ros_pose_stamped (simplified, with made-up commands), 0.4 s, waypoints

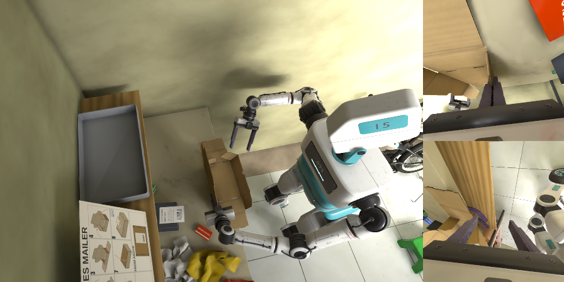R 301 -352 786, 41 54 -73, -91 29 -30, 90. L 539 -120 824, -7 -83 -56, 100 -8 0, 2. Base. Camera 715 287 2235, -17 -44 -88, -95 32 2
right_pose: {position: {x: 0.3009, y: -0.3524, z: 0.7862}, orientation: {x: -0.589, y: 0.721, z: 0.084, w: 0.355}}
right_gripper: {position: 0.0902}
left_pose: {position: {x: 0.5390, y: -0.1203, z: 0.8243}, orientation: {x: 0.647, y: 0.599, z: -0.348, w: 0.319}}
left_gripper: {position: 0.0023}
base: {forward: 0.0000, left: 0.0000, turn_left: 0.000}

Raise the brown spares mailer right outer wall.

right_pose: {position: {x: 0.3146, y: -0.3438, z: 0.7486}, orientation: {x: -0.591, y: 0.720, z: 0.085, w: 0.354}}
left_pose: {position: {x: 0.5392, y: -0.1208, z: 0.8234}, orientation: {x: 0.647, y: 0.599, z: -0.347, w: 0.321}}
left_gripper: {position: 0.0000}
